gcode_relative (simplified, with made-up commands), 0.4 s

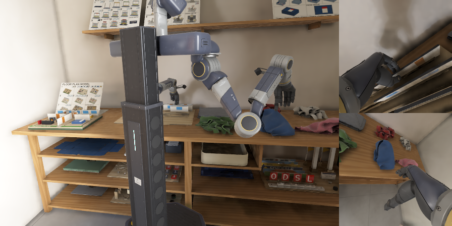R 351 -462 223, 0 0 -100, 100 0 0, 96, tips 15 -12 123, 21 106 124, 4 106 125, -13 107 122, -28 104 102. L 681 432 59, 0 0 -100, -88 -47 0, 13, tips 15 -33 125, 24 -61 126, 6 -61 126, -10 -40 66, -22 -39 59. Base. Camera -749 -699 477, 74 62 -26, 64 -77 -3

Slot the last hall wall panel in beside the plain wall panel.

T2 G91 G1 X0.1 Y-0.6 Z-1.1 A0.0 B0.0 C0.0 S2.3
T2 M100 (thumb) 0.0 -6.1 0.0
T2 M100 (index) 0.0 5.5 -0.1
T2 M100 (middle) 0.0 5.9 0.0
